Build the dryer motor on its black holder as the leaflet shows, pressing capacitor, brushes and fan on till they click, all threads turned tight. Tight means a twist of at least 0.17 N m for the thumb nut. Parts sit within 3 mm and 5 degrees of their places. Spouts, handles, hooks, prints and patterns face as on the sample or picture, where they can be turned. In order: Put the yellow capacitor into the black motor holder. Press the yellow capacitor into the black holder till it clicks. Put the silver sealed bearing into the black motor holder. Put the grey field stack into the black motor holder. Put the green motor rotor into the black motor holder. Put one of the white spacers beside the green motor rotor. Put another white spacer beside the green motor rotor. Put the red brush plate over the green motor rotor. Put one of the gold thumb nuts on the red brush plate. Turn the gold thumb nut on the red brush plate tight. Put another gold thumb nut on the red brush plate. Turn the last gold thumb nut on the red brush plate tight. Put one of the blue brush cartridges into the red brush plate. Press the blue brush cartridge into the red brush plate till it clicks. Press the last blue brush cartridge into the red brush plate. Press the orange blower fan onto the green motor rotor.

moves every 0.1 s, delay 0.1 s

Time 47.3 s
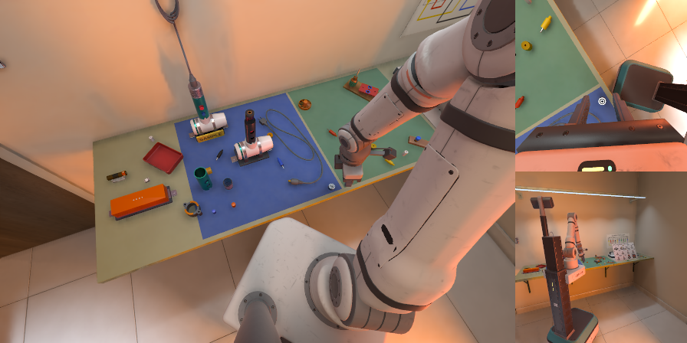C563 R569669330523597497484500401042e553526297 E528563

R490523503501506503500
R497512500
R500504500500501501500
hold
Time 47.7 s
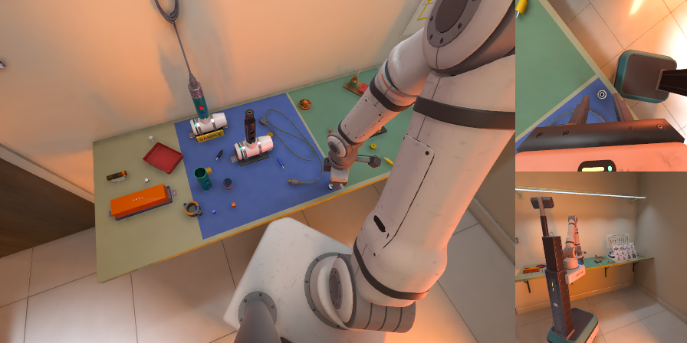C563 R566675330520598496479500402042e552529303 E528563

hold
hold
R500508499
R500516498
R500523498
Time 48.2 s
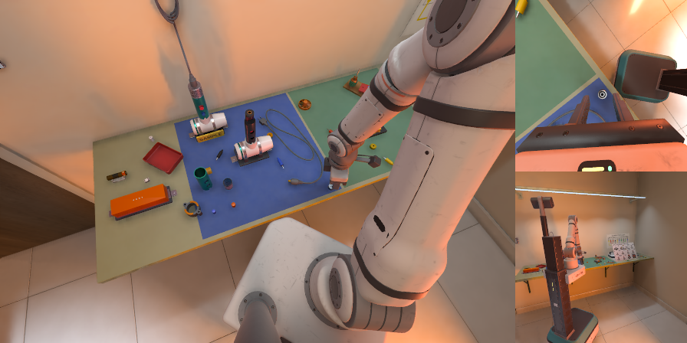C563 R566677330520598496479500402042e553532306 E528563

R501523499
R500519500
R500513500
R500506500
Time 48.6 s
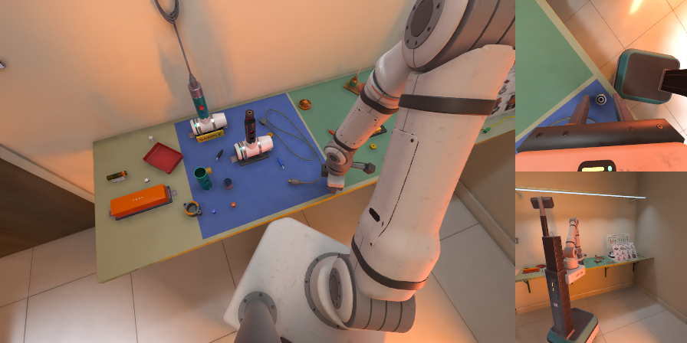C563 R566685330520598496479500402042e553537313 E528563

hold
R500500500
R500500500500500500460
R500500500500500500460
R500500500500500500460
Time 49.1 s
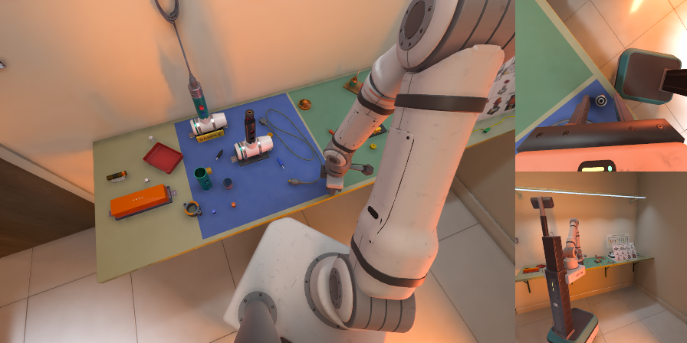C563 R566686330520598496479500402042e553538314 E528563

hold
R500500500500500500466
hold
hold
